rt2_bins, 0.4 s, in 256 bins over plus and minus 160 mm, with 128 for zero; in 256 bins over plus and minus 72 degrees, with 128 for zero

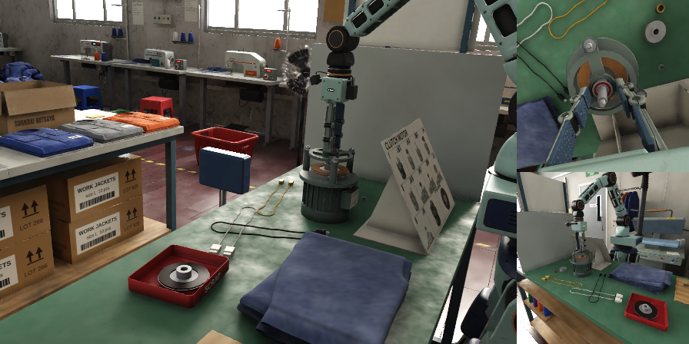R 508 -110 218, 0 -1 -100, -1 -100 1, 46. Base. Camera 63 1067 520, 48 -82 -31, -86 -51 5

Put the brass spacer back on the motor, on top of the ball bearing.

0 130 125 170 128 128 128 193 128 128 128
